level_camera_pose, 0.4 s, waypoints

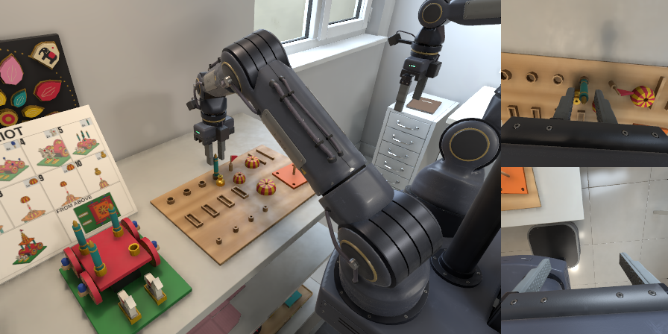R 444 338 830, 0 100 0, 71 0 71, 110. L -90 518 797, 0 100 0, 70 0 71, 32. Base. Camera 600, 1 57 82, 100 -3 0
R611585457500600500571500571110 L478630449500600500570500571032 B500500500

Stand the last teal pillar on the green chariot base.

R611584457500600500571500571110 L477635449500600500570500571032
